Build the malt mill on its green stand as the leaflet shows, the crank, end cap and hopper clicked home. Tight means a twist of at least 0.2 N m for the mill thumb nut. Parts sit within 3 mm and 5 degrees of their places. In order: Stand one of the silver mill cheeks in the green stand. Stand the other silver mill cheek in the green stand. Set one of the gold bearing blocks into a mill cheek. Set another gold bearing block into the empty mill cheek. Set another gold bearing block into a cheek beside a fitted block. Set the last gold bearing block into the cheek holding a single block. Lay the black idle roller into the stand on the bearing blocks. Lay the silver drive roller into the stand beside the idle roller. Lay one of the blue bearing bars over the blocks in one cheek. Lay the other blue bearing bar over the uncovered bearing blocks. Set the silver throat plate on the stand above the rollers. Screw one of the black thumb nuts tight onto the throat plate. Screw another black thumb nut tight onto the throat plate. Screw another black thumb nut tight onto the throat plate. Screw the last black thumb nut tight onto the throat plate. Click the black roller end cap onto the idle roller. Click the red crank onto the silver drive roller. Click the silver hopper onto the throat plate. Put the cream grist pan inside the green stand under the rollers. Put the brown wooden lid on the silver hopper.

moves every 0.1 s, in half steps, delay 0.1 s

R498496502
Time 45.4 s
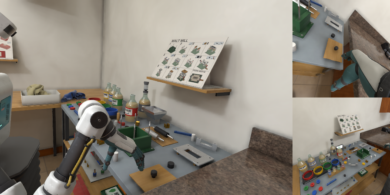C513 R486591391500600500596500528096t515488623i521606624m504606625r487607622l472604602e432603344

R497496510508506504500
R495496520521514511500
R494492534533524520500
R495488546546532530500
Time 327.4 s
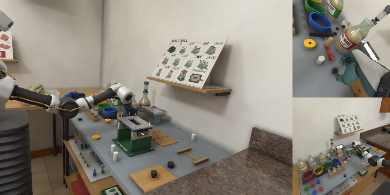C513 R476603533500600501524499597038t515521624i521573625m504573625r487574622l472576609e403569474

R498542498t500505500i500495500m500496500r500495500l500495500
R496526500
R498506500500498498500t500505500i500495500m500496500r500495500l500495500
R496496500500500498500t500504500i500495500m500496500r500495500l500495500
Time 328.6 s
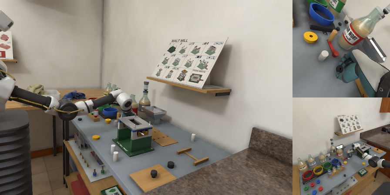C513 R476612533500600500524500597022t515527625i521564625m504563626r487559622l473560609e402572474

Rt501512497i499493498m500498499
R498498500500498500500t501510498m500497499
hold
R498496500500500500500
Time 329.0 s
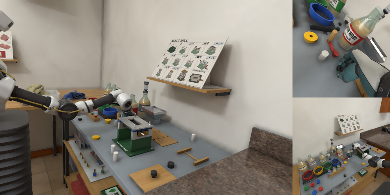C513 R476612533500600500524500597020t515529624i521564626m504564625r488559622l473560609e403571474

hold
hold
R496476500
R500456496
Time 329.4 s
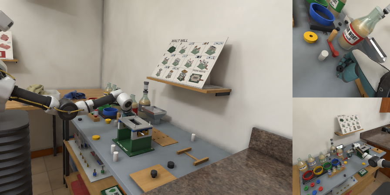C513 R476612533500600500524500597020t515529624i521564626m504564625r488559622l473560609e403571474

R511434481500504500500
R524424463500508500500
R533412446500510500500
R537402436500512500500
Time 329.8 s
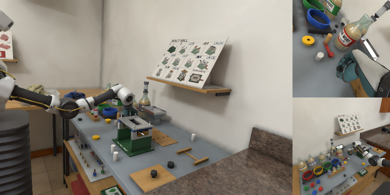C513 R480600528500600500527500596020t515529624i521564626m504564625r488559622l473560609e406568471

R534394430500514500500
R530394426500514502500
R524398421500514502500
R522406419500512502500
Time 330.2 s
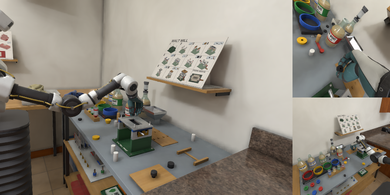C513 R486583516500600500535500594020t515529624i521564626m504564625r488558622l473560609e411563467

R514432423500512502500
R508460433498510502500
R502496458
R499514482
